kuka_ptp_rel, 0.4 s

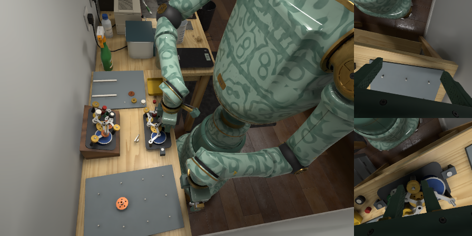R joints 53 8 -93 90 80 -99 136, 318 27 76, 1 1 -100, 33 94 1, 31. L joints -7 7 2 118 62 -140 51, 298 278 92, 0 1 -100, 9 100 1, 110. Torso joints 461. Base. Camera 449 394 731, -22 -50 -84, -97 23 12

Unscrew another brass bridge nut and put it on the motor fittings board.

R: PTP_REL {A1 -0.36, A2 -0.19, A3 -0.06, A4 -0.72, A5 -0.50, A6 0.50, A7 -0.53}
R: GRIP(13.3)
